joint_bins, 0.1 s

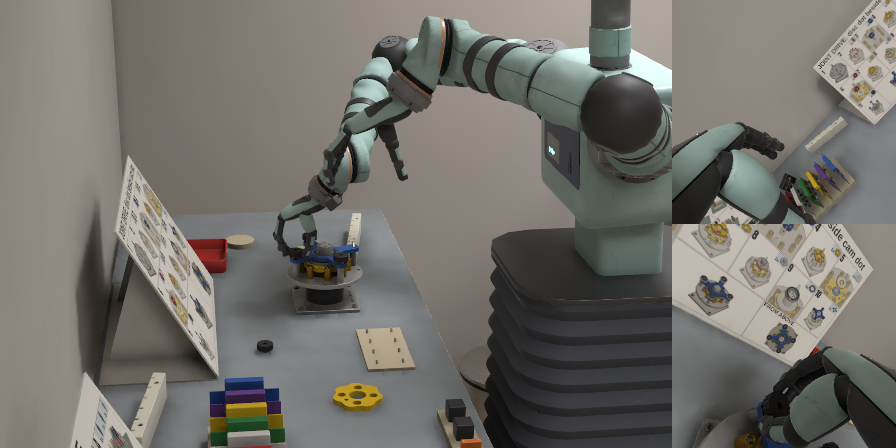R joints 79 59 -96 110 65 -84 135, 500 -228 115, 0 0 -100, 90 -43 0, 25, tips 13 21 104, 18 58 105, 3 58 105. L joints 100 88 -70 126 110 -92 91, 437 240 404, 0 0 -100, -100 0 0, 81, tips 13 10 103, 18 -89 104, 3 -90 105. Torso joints 305. Base. Camera 643 1691 859, -11 -93 -34, -99 11 0

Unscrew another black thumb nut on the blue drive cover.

126 137 125 129 110 164 85 77 128 126 128 128 131 128 128 131 128 128 128 128 128 128 128 128 255 128 128 128 128 128 128 128 128 128 128 128 128 128
